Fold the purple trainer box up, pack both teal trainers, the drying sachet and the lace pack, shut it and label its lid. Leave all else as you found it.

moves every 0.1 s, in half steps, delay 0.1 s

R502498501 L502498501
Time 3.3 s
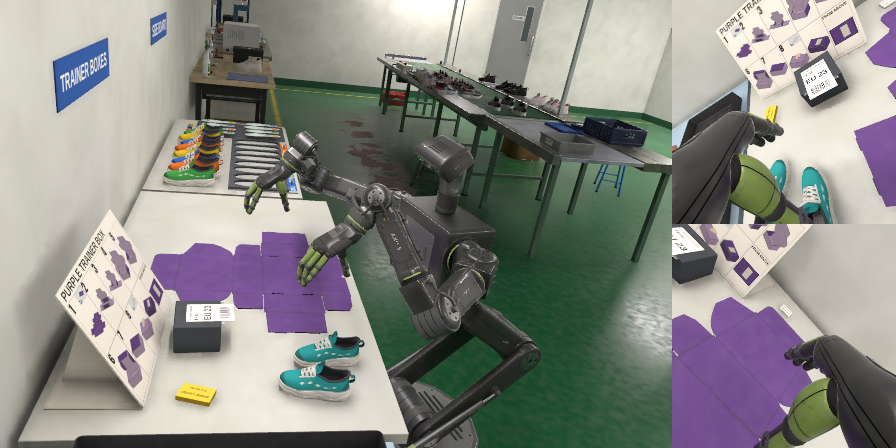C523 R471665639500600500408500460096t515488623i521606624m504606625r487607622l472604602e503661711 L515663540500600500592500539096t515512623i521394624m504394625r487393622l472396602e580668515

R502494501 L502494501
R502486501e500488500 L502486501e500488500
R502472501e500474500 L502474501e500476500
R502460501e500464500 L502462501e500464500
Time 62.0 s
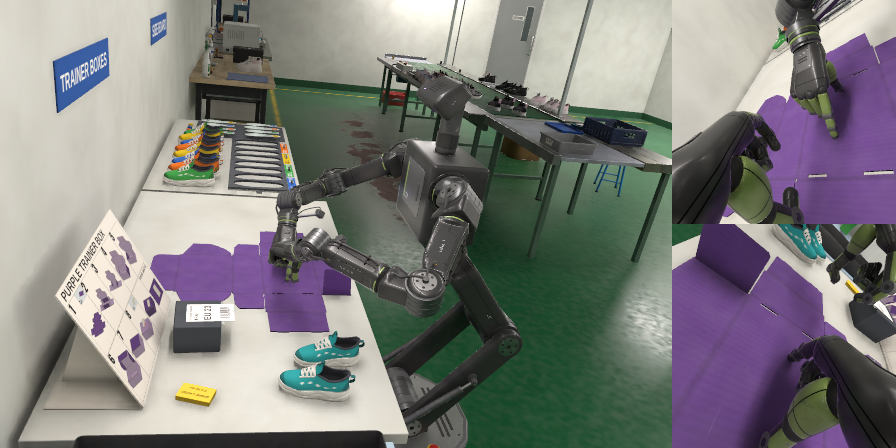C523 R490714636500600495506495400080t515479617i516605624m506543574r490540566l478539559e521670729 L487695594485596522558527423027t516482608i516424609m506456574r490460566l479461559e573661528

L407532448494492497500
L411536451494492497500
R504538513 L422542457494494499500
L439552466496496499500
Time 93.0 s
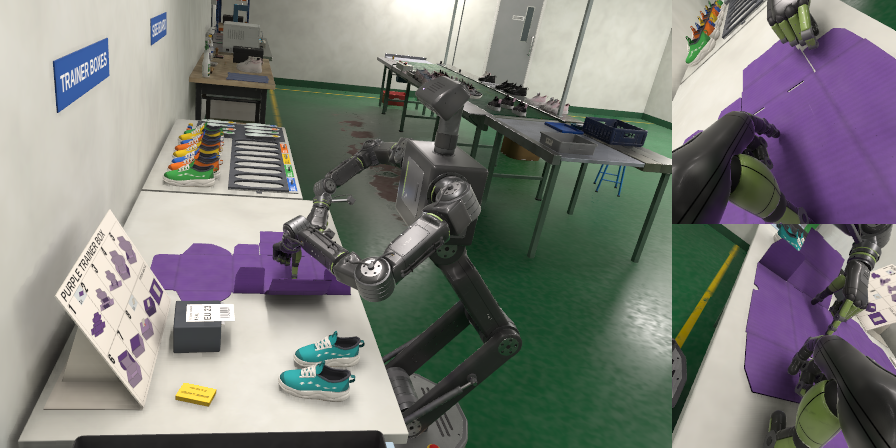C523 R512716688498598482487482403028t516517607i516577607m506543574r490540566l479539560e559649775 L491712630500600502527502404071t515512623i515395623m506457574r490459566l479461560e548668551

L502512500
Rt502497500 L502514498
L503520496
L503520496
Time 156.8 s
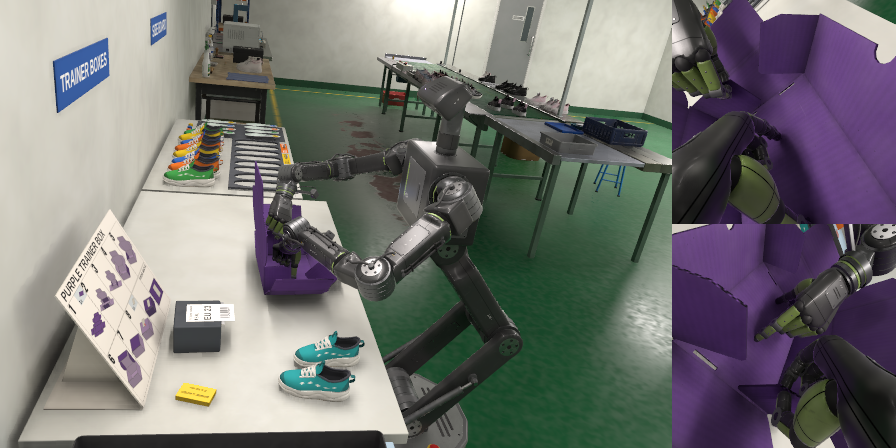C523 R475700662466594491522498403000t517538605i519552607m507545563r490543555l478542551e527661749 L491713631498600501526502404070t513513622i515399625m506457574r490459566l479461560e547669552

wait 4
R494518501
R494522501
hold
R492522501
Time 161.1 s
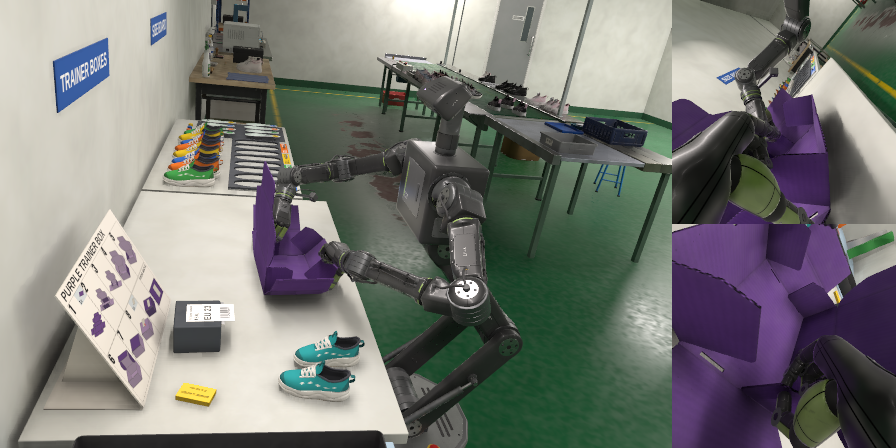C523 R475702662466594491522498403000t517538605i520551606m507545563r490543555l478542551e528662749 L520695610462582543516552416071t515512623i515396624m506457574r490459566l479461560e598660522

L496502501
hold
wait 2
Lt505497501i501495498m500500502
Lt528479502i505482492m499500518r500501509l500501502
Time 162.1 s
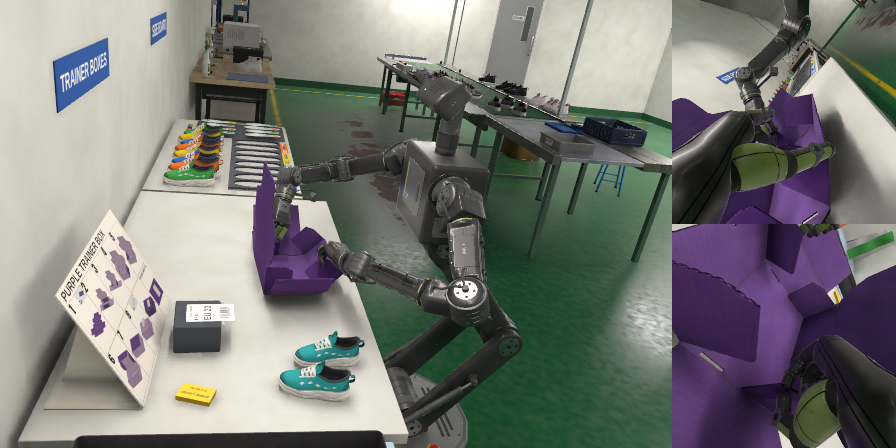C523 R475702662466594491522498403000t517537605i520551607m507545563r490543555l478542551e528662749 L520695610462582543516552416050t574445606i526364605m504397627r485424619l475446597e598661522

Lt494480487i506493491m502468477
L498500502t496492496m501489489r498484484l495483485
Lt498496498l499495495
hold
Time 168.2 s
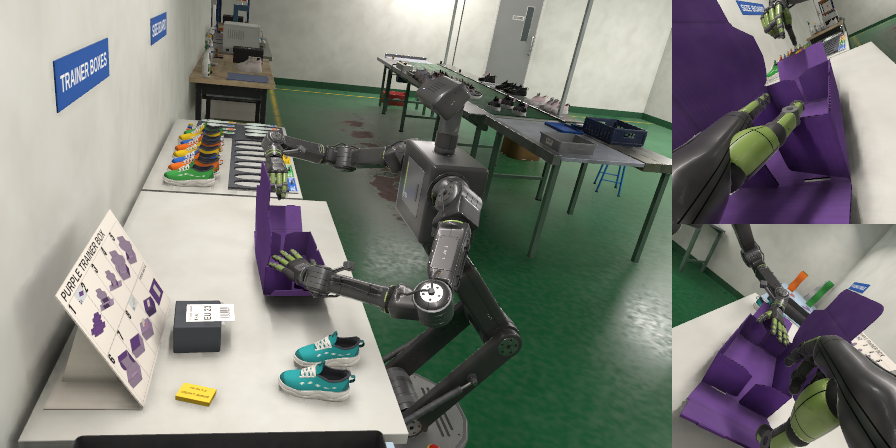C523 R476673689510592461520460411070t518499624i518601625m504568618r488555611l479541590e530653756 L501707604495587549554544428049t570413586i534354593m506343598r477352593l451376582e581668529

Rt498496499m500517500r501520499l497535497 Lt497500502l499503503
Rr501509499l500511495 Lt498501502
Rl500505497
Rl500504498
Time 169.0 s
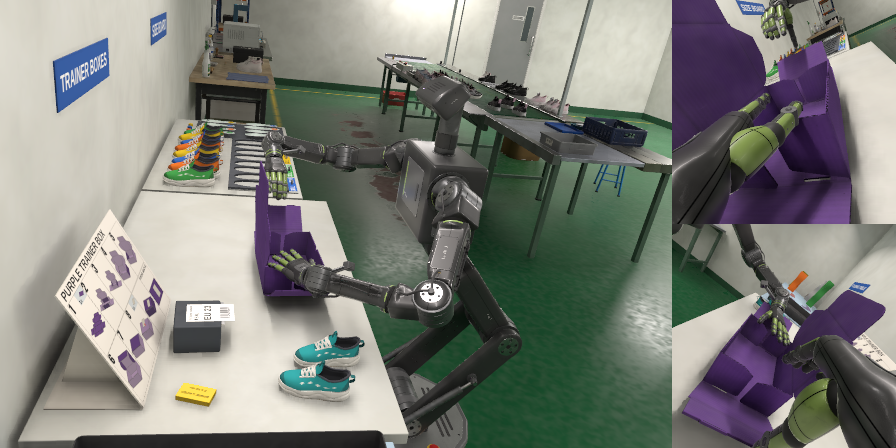C523 R476673691510592461520460411089t515494624i521597627m504600625r488600622l472592608e530653756 L501707604495587549554544428048t568412586i534354593m506343598r477352593l450376581e581668529

R494506548498498500500t500512500i500491499m500488500r500489500l501482502 Lt501503502
R494504548498498500500t500513500i500487500m500488500r500488500l500484501
R492506549498500500500t500512500i500487500m500488500r500488500l500487500
R492516549498500500500t500510500i500488500m500488500r500488500l500488500 Lt500502502
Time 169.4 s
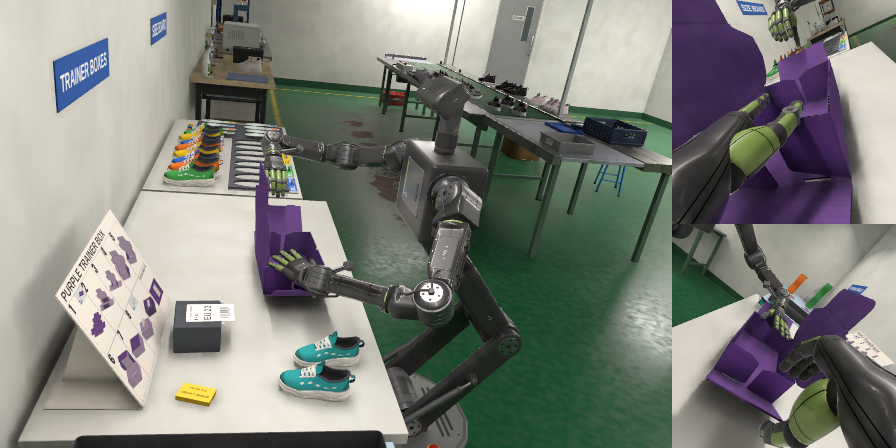C523 R474675702511591459521458412057t515511624i521583625m504584625r488586622l473577609e531652758 L500707604495587549554544428049t568412586i534354593m506343598r477352593l451376581e581668529

R495532544498500500500t500509500i500488500m500488500r500488500l500495500
R498556526t500509500i500489500m500488500r500488500l500495500 Lt500501502l500504505
R502572502t500510500m500493500r500488500 Lt501503503
R507556471t500508500i500495500m500495500r500495500 Lt500501502
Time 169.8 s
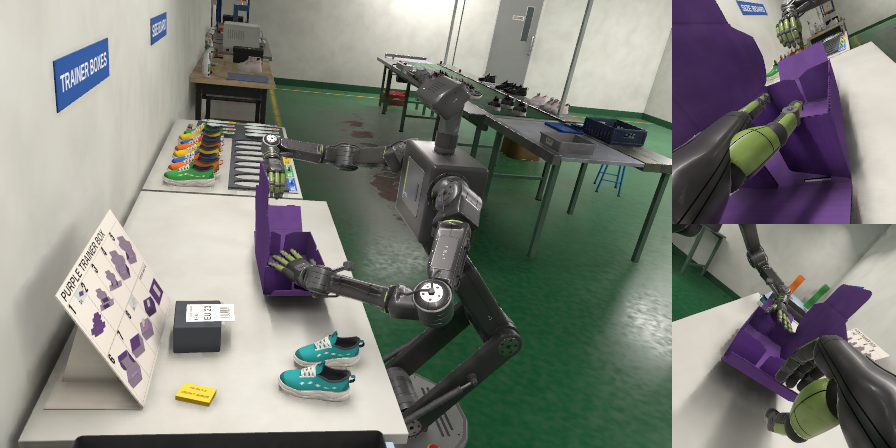C523 R473682711511590457520456412029t515523624i521567625m504568625r488570622l472567609e532654758 L500707604495587549554544428048t568412586i534354593m506343598r477352593l451376581e581668529

R513524445498500502500t500497500i500505500m500505500r500505500l500508500 Lt501502503
R518490430496500499500e506506503
R521468424494500499500m500506500
R521468420492500499500t500486500i500514500m500515500r500512500l500514500 Lt501503503
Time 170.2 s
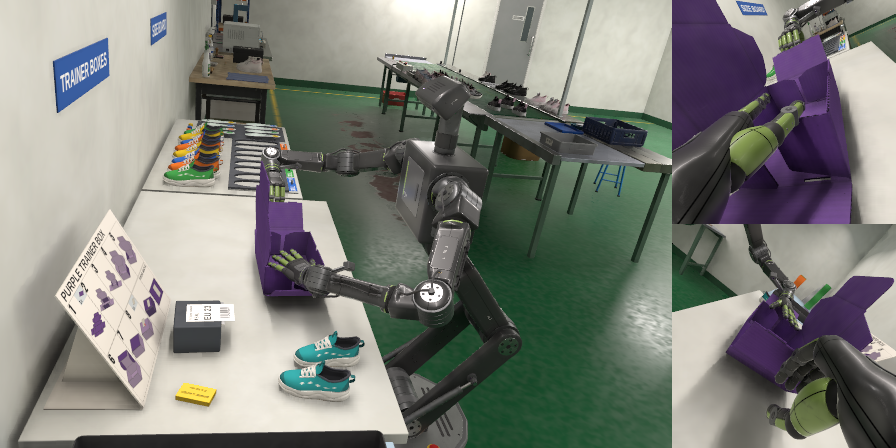C523 R475689701511589456520455413028t515525625i521568625m504568625r488570622l472571609e533658757 L500707604494587549553544428049t570413587i534354593m506343598r477352593l451376582e581668529

R522480414492500499500t500495500i500505500m500509500r500504500l500508501 Lt499502502
R520498414490500498500t500486500i500513500m500519499r500513500l500512500 Lt498501502
R520514416490500498500t500496500i500503500m500510499r500504500l501502499
R520526430488500496500t500486500i500514500m501519498r500514499l501508498 Lt499501502
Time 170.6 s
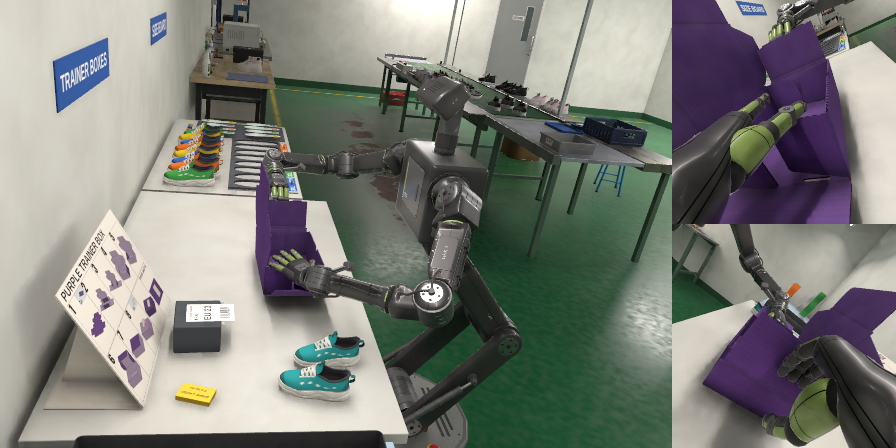C523 R479685683512586451520450416050t515515625i521579625m504582625r488579622l472584610e533661755 L501707604494587549553544428050t570414587i534354593m506343598r477352593l451376582e581669529

R515530444486500498500t500496500i500503500m501507499r500504499l500502499e501528480 Lt500502501
R514530450482500497500m500503500e504530478
R514528452481500495500t500505500i500496500m499497501r500495500l500493500e504536474
R511520455492500499500t500503499i500495500m499488501r500494500l500494500e501524480 Lt500503502l499504504
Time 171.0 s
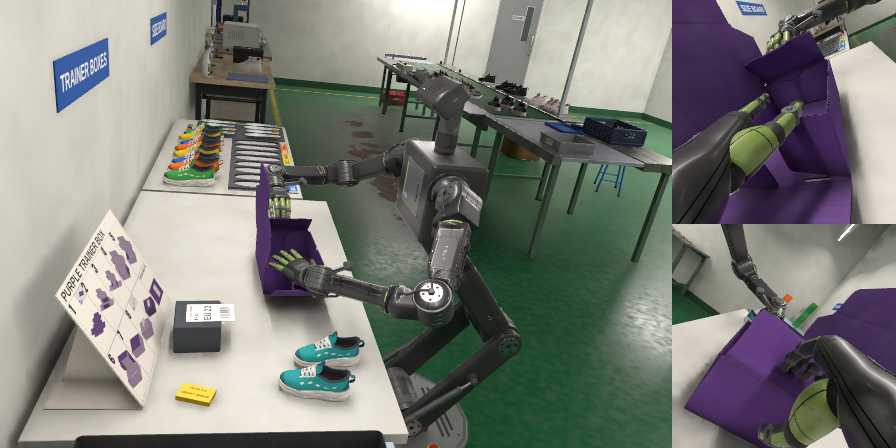C523 R482690670514580442519440422068t515506625i521585625m505595624r488588621l472588609e533667750 L500707604495587549553544428049t568412586i534354593m506343598r477352593l451376582e581668529

R510512463508500503500t500503500m500487501r500495500l500497500e493504491 Lt499502502
R509508473523500506500t500504500i500497500m500494501r500497500
R505508481533500508500t500501500m500501500r499500500l500502500 Lt500503503
R505512485537500510500t500506500i500497500m500501500r500496500l500497500 Lt501503503l498502503
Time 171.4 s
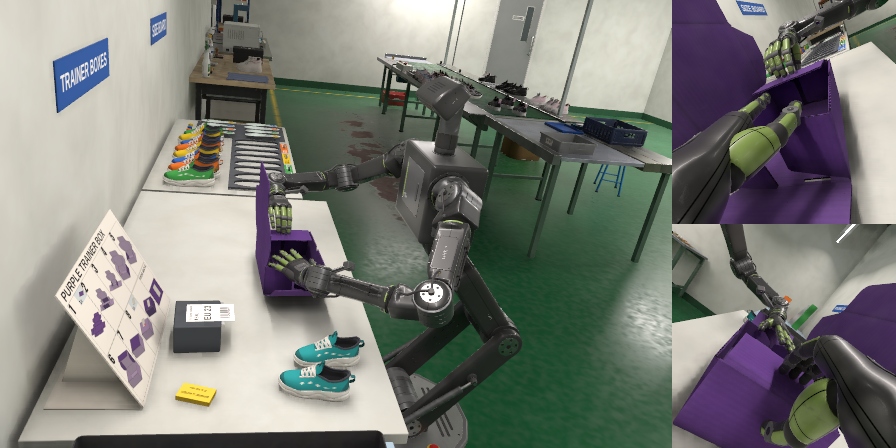C523 R484694662514582445519443420056t515511625i521581625m504583625r488582621l472583609e532669747 L501707604495587549554544428048t567412585i534354593m506343598r477352593l451377583e581669529

R504518488537500510500t500506500m500499500
R503526492537500508500t500507500i500496500m500497500r500495500l500495500 Lt502503503
R501534496535502508500t500498500i500501500m500495500r500499500l500499500
R500540500535500510500i500501500m500495500 Lt501503503
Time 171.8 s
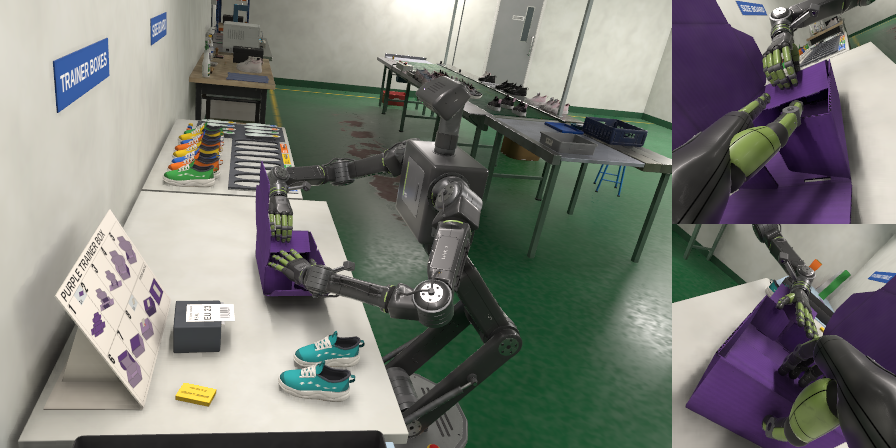C523 R484698660508595469522468408050t515516625i521578625m504583625r488578621l472580609e527664746 L501707604495587549553544428049t568412586i534354593m506343598r477352593l450376581e581668529

R499540506533500510500m500490500r500495500l500495500 Lt500502503
R498538514521500506500t500508499i500496500m500498500r500499500l500497500
R497536520510500502500r500499500
R497524518t500509499i500495500m500500499r500499500l500499500e503498505
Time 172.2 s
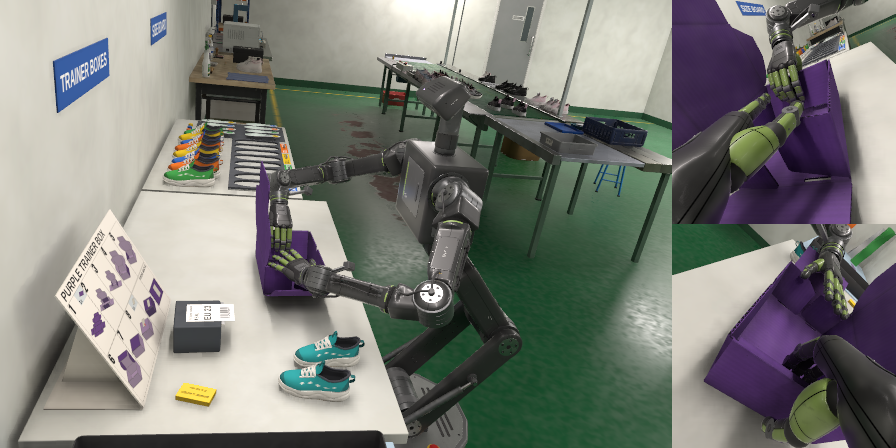C523 R484707662503600491523490403047t515515624i521578625m504576625r488575621l472576609e524662744 L501707604495587549553544428049t569412586i534354593m506343598r477352593l450376581e581668529

R498510512t501507499i500495499m500497499r500499500l500498500 Ll500504505
R499502506502500502500t501507499i500493499l500497500
R499504506t500506499m500496500
Rt500506499i500492499m500495499l500498500 L504512501
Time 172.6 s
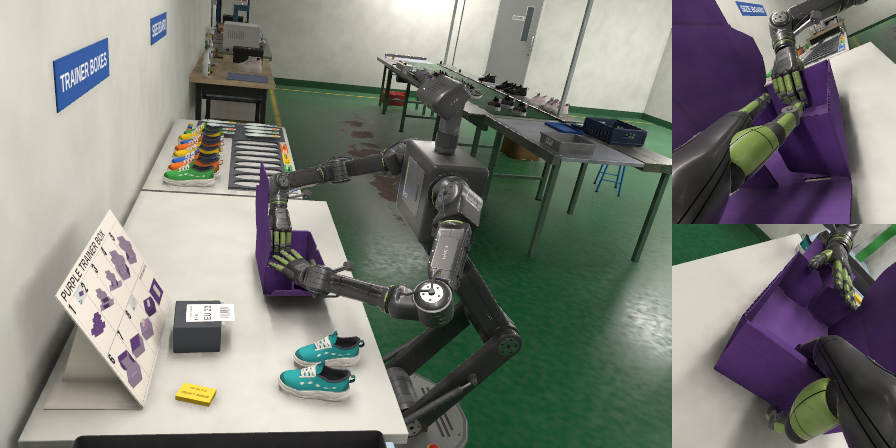C523 R484710664502600492523492403036t516526623i521577625m504577625r488576621l472574609e525662745 L501707604495587549553544428049t569412587i534354593m506343598r477352593l451376582e581668529

R499504508t500505499i500491499
Rt500505499i500491499m500495499
Rt500505499i500489499m500494500r500498500l500498500 Ll499504504
Rt500505499i500489499m500494500
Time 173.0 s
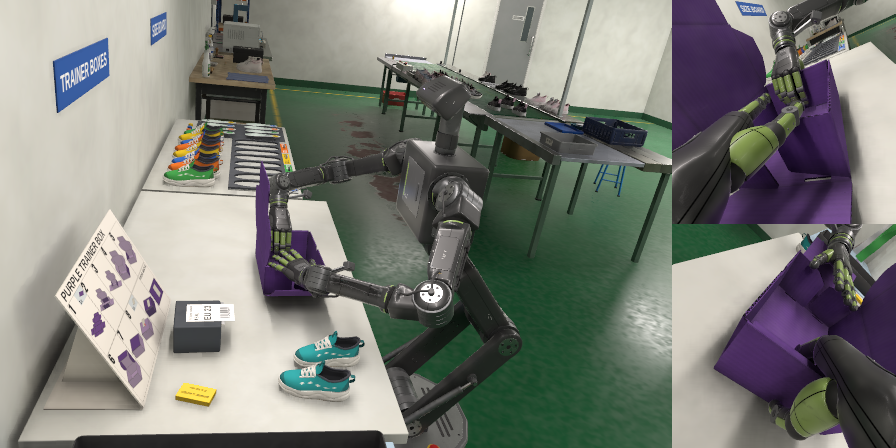C523 R483710664502600492524492403028t516533622i521575625m504576625r488576621l472573609e525662745 L501707604495587549553544428049t569413587i534354593m506343598r477352593l451376582e580668529

R499502508504500501500t501506498i500488498r500498500l501498500
Rt501507498m500494499r500498500
Rt501508498i499488498r500498500 Ll498502503
R499504506t501509497m501493498r500497500l500499500
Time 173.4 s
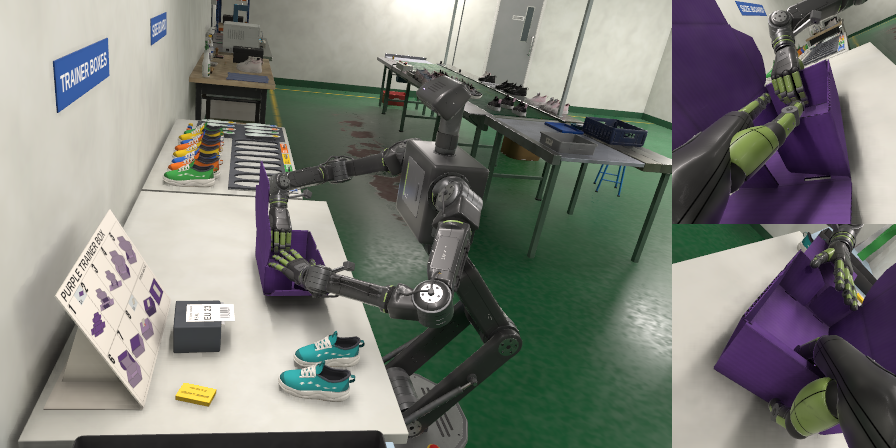C523 R483710664502600493524493403025t516534622i521574625m504574625r488574622l473571609e525662745 L501707604495587549553544428049t569412587i534354593m506343598r477352593l451377583e580668529

R500504500t501510496i499487497
R501506494t501511496i500486497
Rt501515495i500485497m500492498r500497499l500499500
R502504498t502518494m500493499l500499500
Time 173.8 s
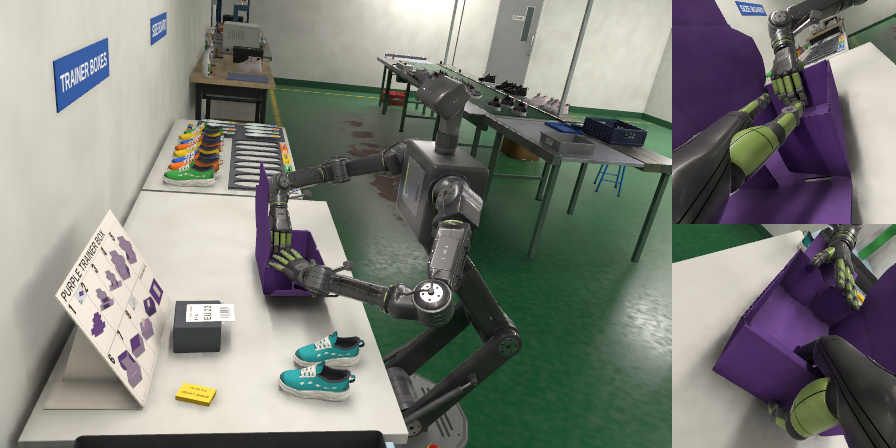C523 R483710664501600494523493403025t516532622i521572625m504572624r488572622l473570609e524662744 L501707605495587549553544428049t569413587i534354593m506343598r477352593l451376582e580668529

Rt502519493
Rt502521493i499486497m500493499r500499500l500499500
Rt502522492i499485497l500499500
Rt502523491l500498500
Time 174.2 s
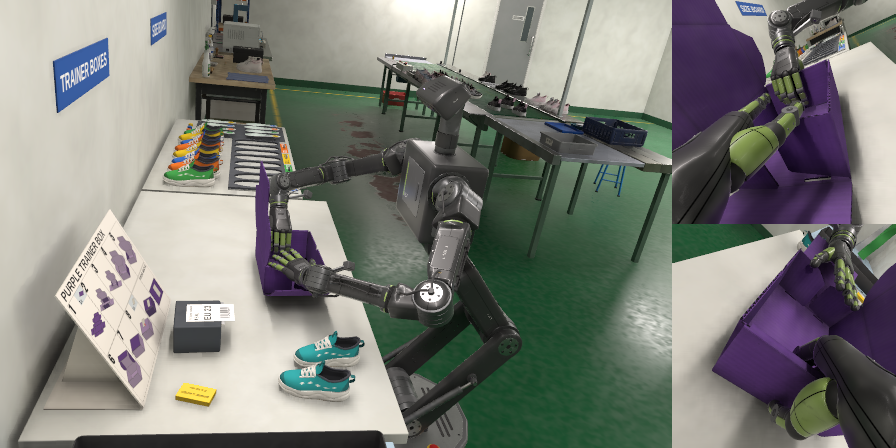C523 R484710663501600494523493403024t516532622i521571625m504571625r487572621l472569609e524662744 L500707605495587549553544428049t569413587i534354593m506343598r477352593l450376582e580668529

Rt503524490i500484496m500492498r500498500
Rt503525490
hold
Rt503527489i499483496r500498500l500498500
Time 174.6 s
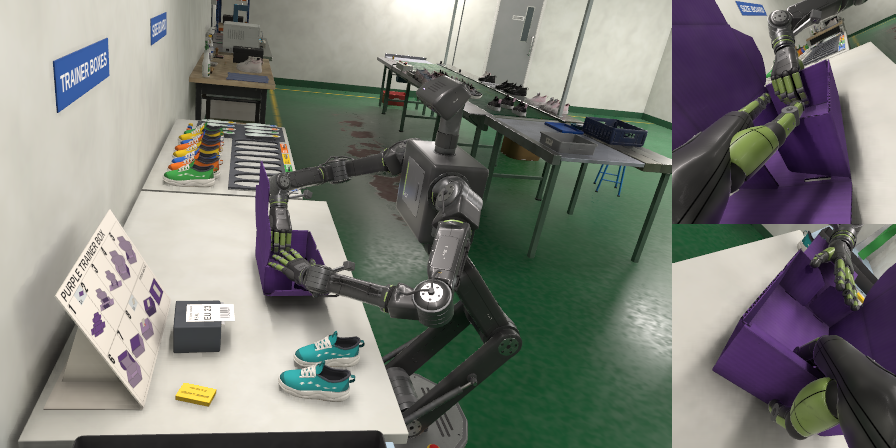C523 R484710664501600494523494403022t516533622i521570625m504570625r487571621l472568609e524662744 L501707605495587549553544428049t569413587i534354593m506343598r477352593l450376582e581668529

Rt503529487i499481495m500491497r500497500
R502504498500500498500
Rt503530486r500497499l500498500
Rt504531485i499482494m501492498r500495499
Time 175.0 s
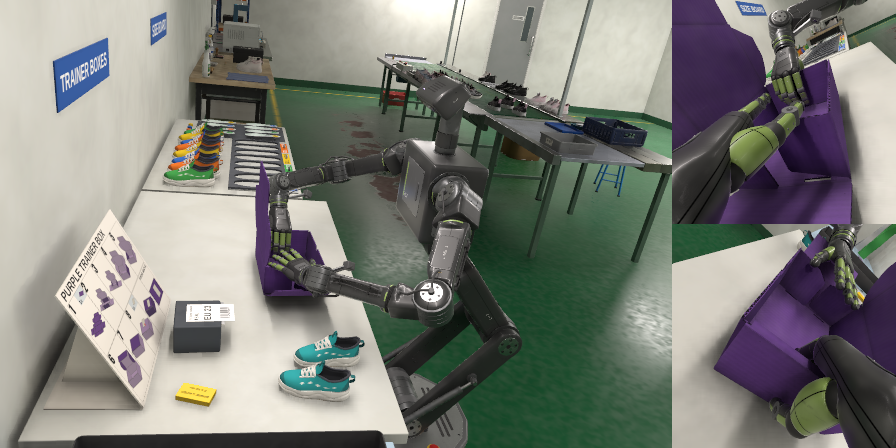C523 R483710664502600494523494403016t516535622i521566625m504567624r487568621l472566609e524662744 L500707605495587549553544428049t569413587i534354593m506343598r477352593l450376582e581668529

R503500494508500501500t504531484i499482494m501492498l500498500 Lt500501502
R503496492515500505500
R504494490517500505500t504528485i500484495m500492498r501497500l500498500 Lt499501502
R501492492513500504500i500482494m500492498r500497500l500498500 L506512499t499501502
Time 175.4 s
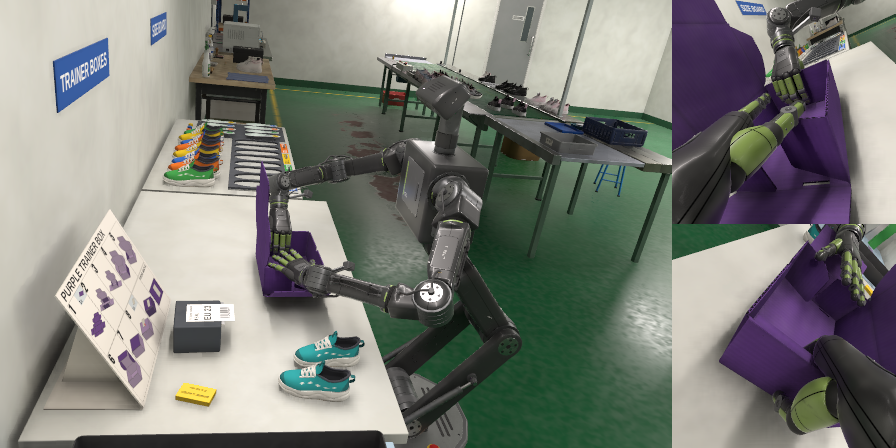C523 R483710665500600502523501403004t516543620i521561624m505562623r487564620l472564609e523661743 L500707604495587549553544428049t570413587i534354593m506343598r477352593l450377582e581668529

R501494494500500500500t504528484i499481493m500491497l500498500 Ll500503503
R502496498488500498500t504530483i498480492m500490497r500497499l500498500 Lt499501502
R502496500480500497500r500497499l500498500 Lt498501502
R500496500479500494500l500498500 Lt498501502l500501502
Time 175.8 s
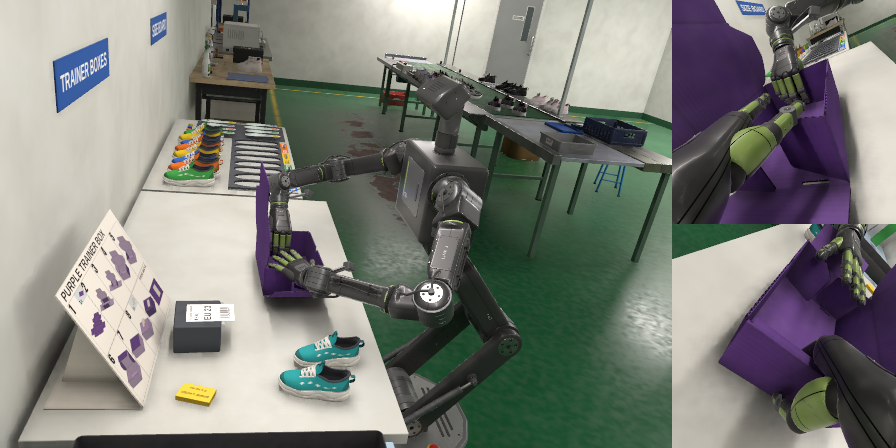C523 R483710664500600502523502403003t516542621i520561624m504561624r487562621l472562609e523661743 L501708604495587549553544428049t570412587i534354593m506343598r477352593l450378583e581668529

Lt498501502
Rl501497499 Lt500502502l500501502
R501494496498500502500 L506512499t500503502
hold
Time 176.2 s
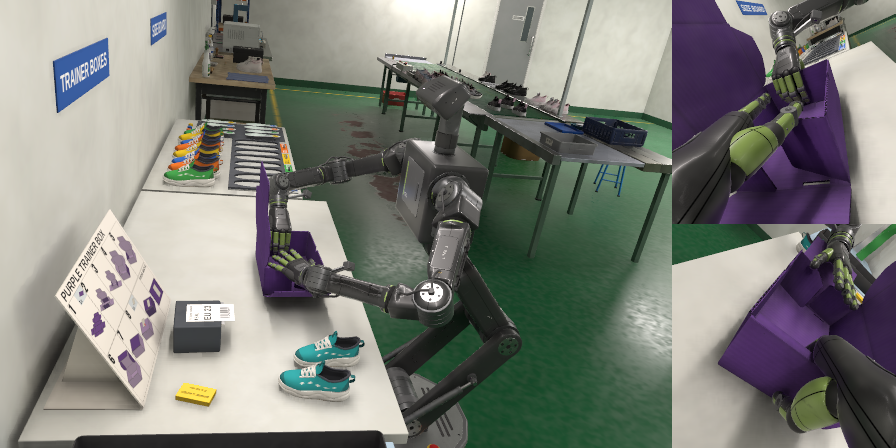C523 R483710664503600493523492403003t516542621i520560624m504561624r487562621l472561609e525663744 L500707604495587549553544428048t568412587i534354593m506343598r477352593l451376581e581668529

Lt501503502l500503503
Lt500502502
R500498498t504526486i500483494l500498500
R500502500492502499500t502519491i501487496m501493497r501499500
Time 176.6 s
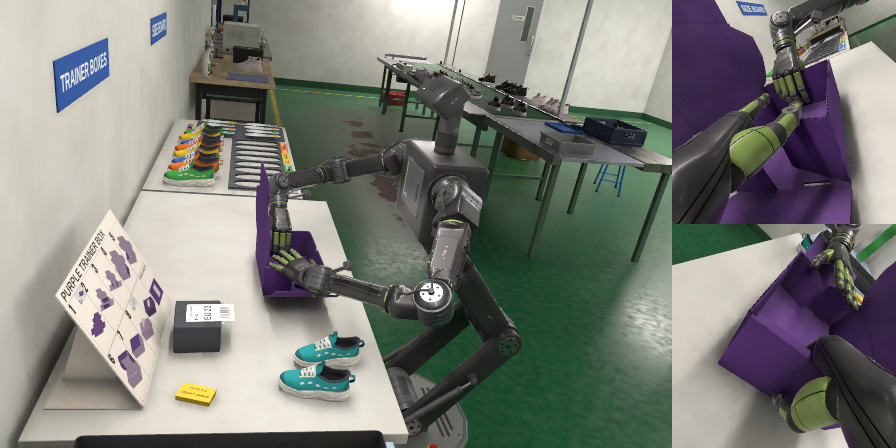C523 R483710664502600492524492403003t516542621i520560624m504561624r487562621l472561609e525663744 L500707604494587549553544428048t567412586i534354593m506343598r477352593l452377583e581668529

R500508502488502498500t502514495i501490497m501495498 Lt501502502
R500512502t501511496i500493497m500496498r500500501 Ll498502501
R500518502t500509497i499495498m500497498 L506512501t502502502l498502500
R500524502496502497500t500507498i500497499m500498499r500499500 Lt501501501l498501500
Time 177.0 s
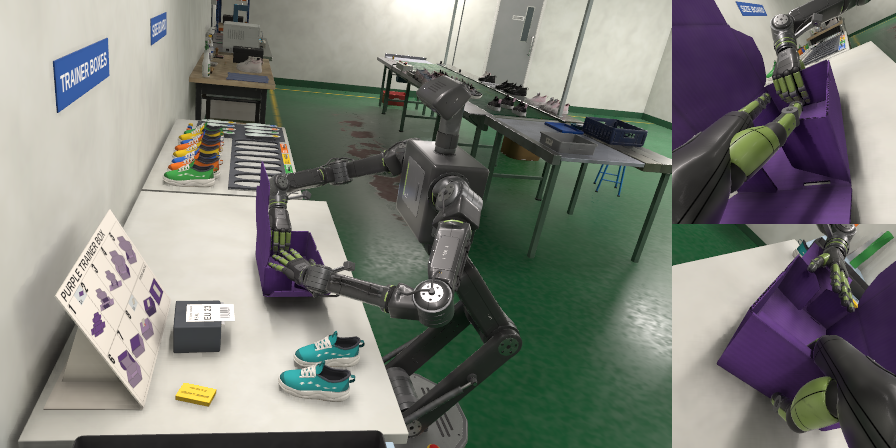C523 R483711664503599488524487404004t516541622i521560625m504560624r488562621l472561609e526664745 L500707604494587549553544428048t567412587i534354593m506343598r477352593l451377583e581668529

R499528504492502497500t500506498 L506514499t501502501l498501499
R501532506491502494500i500495499m500499500 Ll499500498
R501532508489502494500t500507498m500500501r500499500 Lt502502501l499499497
R500536510489504494500i499497499 L504514501t502502501l499499496
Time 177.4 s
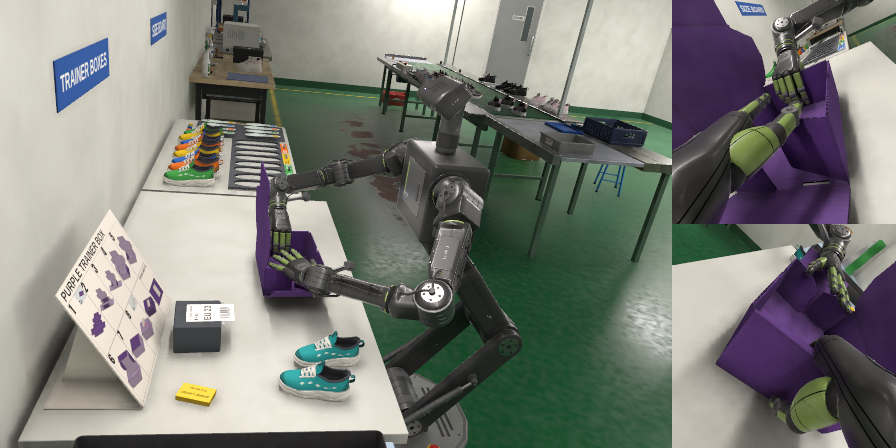C523 R483711663503598483525483405006t516537623i521558624m504559624r488561621l472560609e526665744 L501707604494587549553544428048t567412586i534354593m506343598r477352593l450376582e581668529

R500536510491504492500t500508498 Ll499499496
R500538510499504494500 L502514500t502503502l499499496
R500538510505504497500 Lt503503502l499500497
R501538508509504497500i500499500 Ll499500497
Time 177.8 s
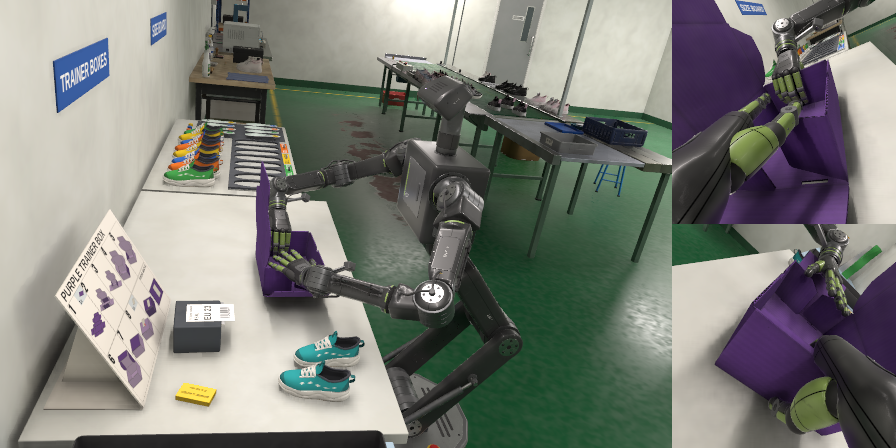C523 R483711663503598481525481405007t516535623i520556624m504559625r488560621l472560609e527666744 L501707604495587549553544428048t568411586i534354593m506343598r477352593l450374579e580668529

R501538508511504498500m500501500 L502514500t502503502l499500497
R501538506511504498500t500507498 Lt502503502l499500497
R503538505509502497500t500508498i500496499m500499500 Ll499500497
R503538505507502497500t500507498 Lt501504503l499500497
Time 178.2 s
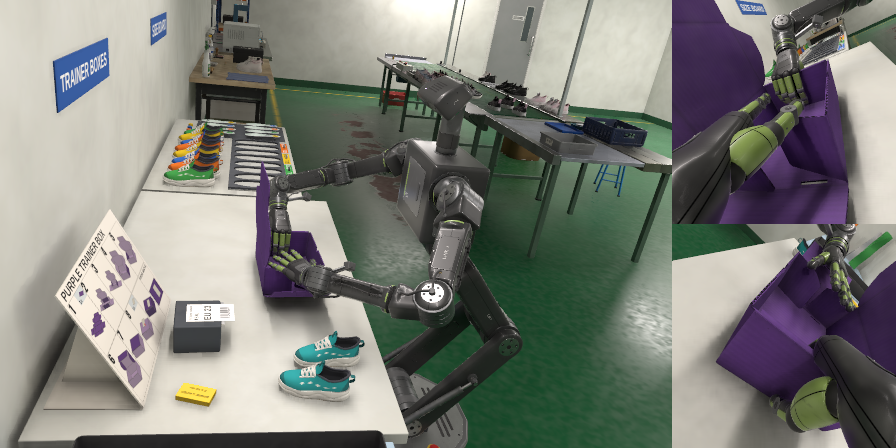C523 R483711664501599488524488404006t516538623i520559625m504560625r488560621l472560609e526665744 L501708604495587549554544428048t570412586i534354593m506343598r477352593l450374578e580669529

L500514500t501504503l499500498
Ll499500498
Lt501504504l499500498
L496496499500500498500l499500498
L500476498498500498500t500504504l499500498
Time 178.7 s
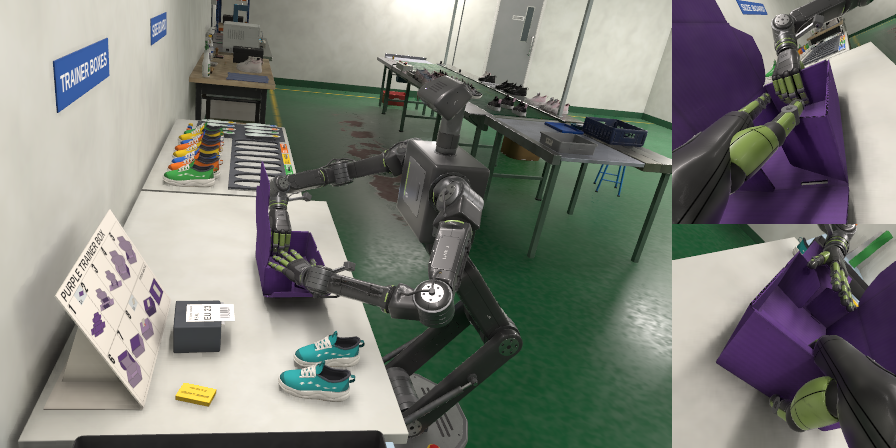C523 R483711664501599487523488404006t516538623i521559625m504560625r488560621l472560609e526664744 L501708604495587549554544428049t570412586i534354593m506343598r477352593l450374578e580669529

L503454494l499500497
L504436490498502500500t499499499l501501501
L501428482497506504500t499497498l501501502
L502428464495512507500t499497498
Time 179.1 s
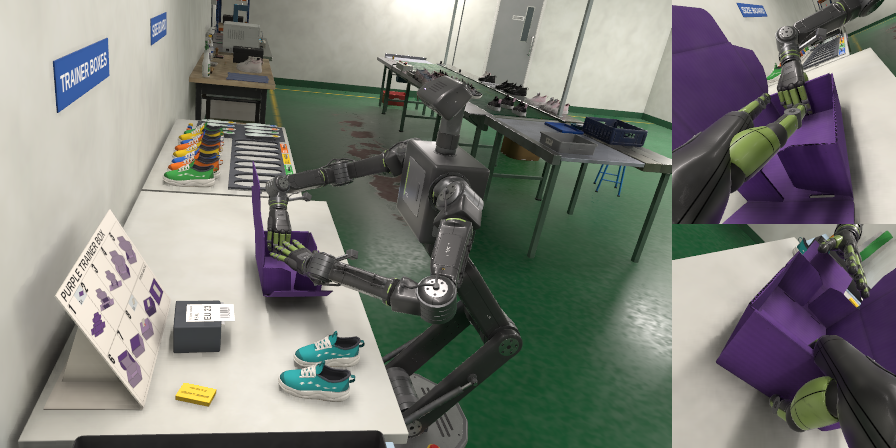C523 R483711664501599487523487404006t516538623i521559625m504560625r488560621l472560609e526664744 L502696603496588548553543427051t569415589i534354593m506343598r477352593l450376582e581664527

L503430446492518511500
L505434436489522514500t500499499
L505436434489522516500l501500500e507462483
L505436432489522516500e505460485
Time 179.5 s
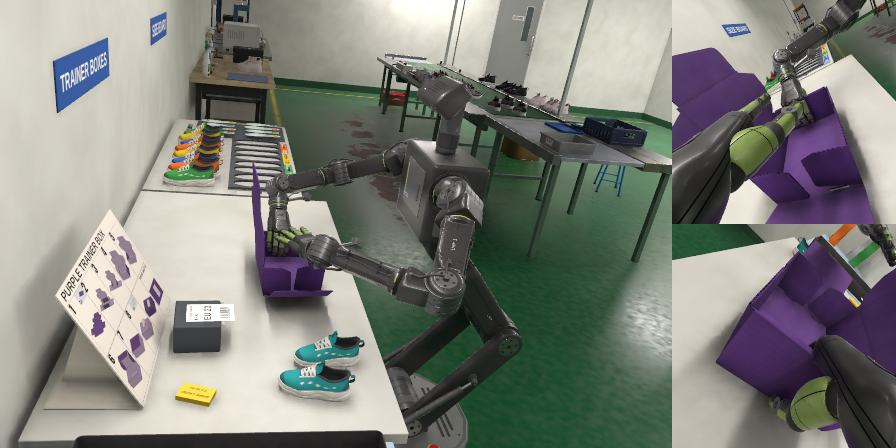C523 R483711664501599487523487404006t516538623i521558625m504559625r488560621l472560609e526664744 L503682590493590543538542418049t569412587i534354593m506343598r477352593l450376582e582657523

L502442438489522514500
L500466464
L498492489498504502500
Ll499498497
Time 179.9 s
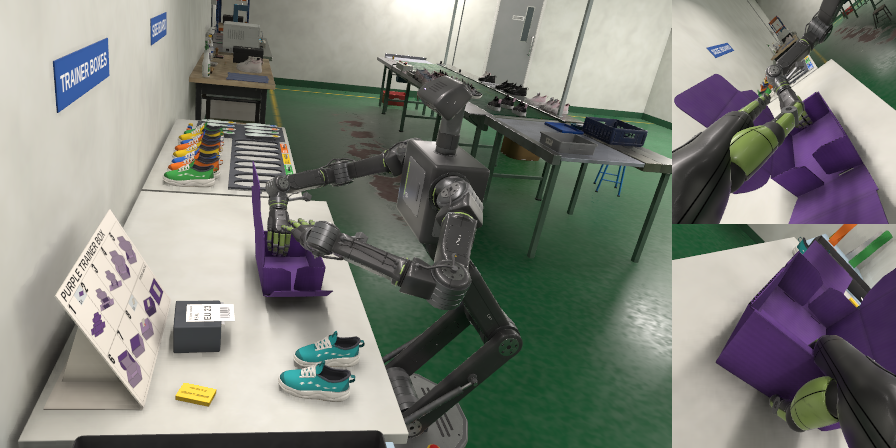C523 R483711664501599487523487404006t516538623i521558625m504559625r488560621l472560609e526664744 L505672580490591539525540412049t569412587i534354593m506343598r477352593l452378585e583651521

hold
hold
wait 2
L493502503
hold
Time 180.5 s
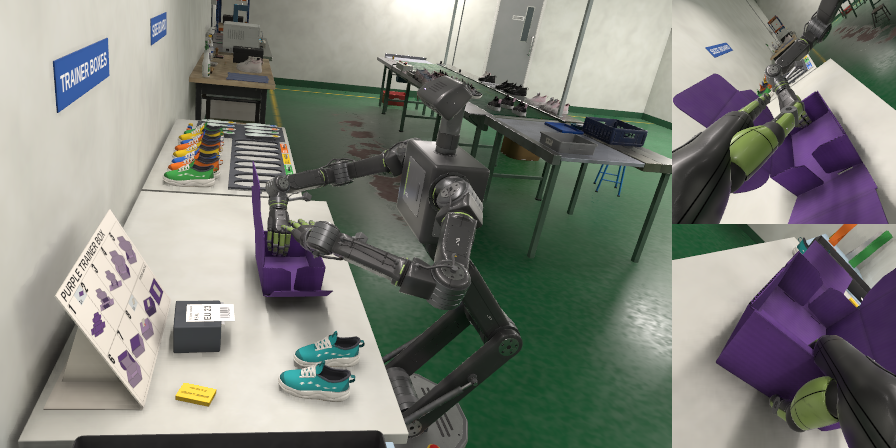C523 R483711664501599487523487404006t516538623i521558625m504559625r488560621l472560609e526664744 L504672580490592539524540412049t569412587i534354593m506343598r477352593l451377583e583651521

hold
hold
Lt502504502i499502503
Lt506525516i496511513m499505506r501502503l500499499
Lt492558533i491525523m499524520r504512513l504502504
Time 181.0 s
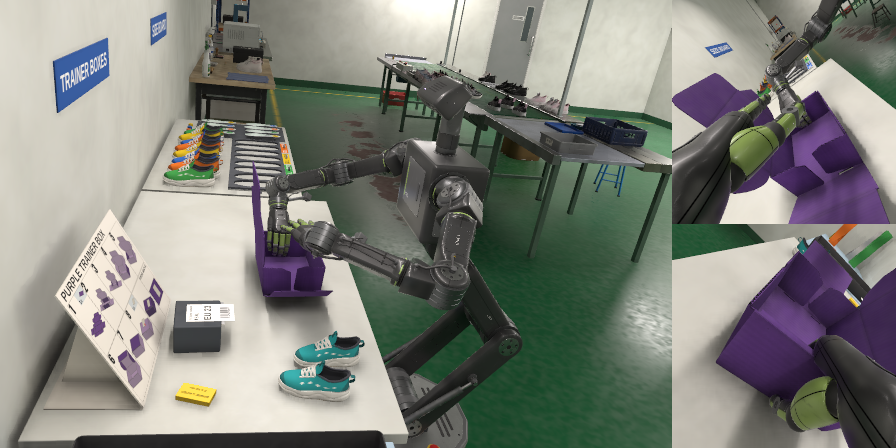C523 R483711664501599487523487404006t516538623i521558625m504559625r488560621l472560609e526664744 L504672580490592539524540412051t570415588i533355595m506343598r477352594l451377583e582651521

Lt458582534i489534525m498539524r507521519l511507510
Lt445570519i492524515m499539517r509533522l516514516
Lt457542503i496516508m499524507r506526514l514515514
Lt480519497i499507503m500511502r503517507l509510508
